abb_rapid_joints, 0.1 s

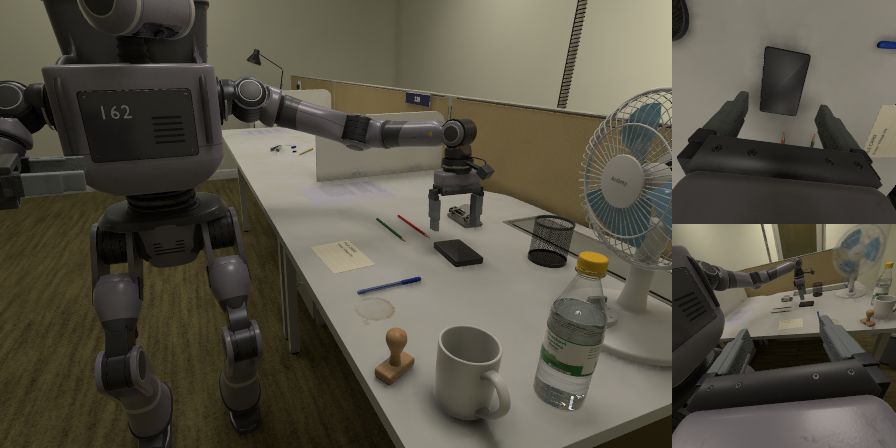R joints 36 19 -11 98 -69 87 -50, 423 -79 275, -18 98 -7, 98 18 -1, 94. L joints 33 68 -13 59 -114 92 -30, 408 657 78, 12 0 -99, -11 -99 -1, 94. Torso joints 302. Camera 1138 94 436, -87 31 -38, 34 94 -1
T_ROB_R: MoveAbsJ [35.9,18.7,-11.2,97.9,-69.0,87.4,-50.2], vmax, fine, tool0;
T_ROB_R: g_MoveTo 94.0;
T_ROB_L: MoveAbsJ [32.9,67.8,-13.2,59.1,-114.3,92.0,-30.0], vmax, fine, tool0;
T_ROB_L: g_MoveTo 94.0;
Set_torso [301.5];

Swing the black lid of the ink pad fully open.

T_ROB_R: MoveAbsJ [35.8,18.7,-11.2,97.9,-69.0,87.4,-50.3], vmax, fine, tool0;
T_ROB_L: MoveAbsJ [47.3,61.9,-21.4,45.0,-123.4,94.5,-36.1], vmax, fine, tool0;
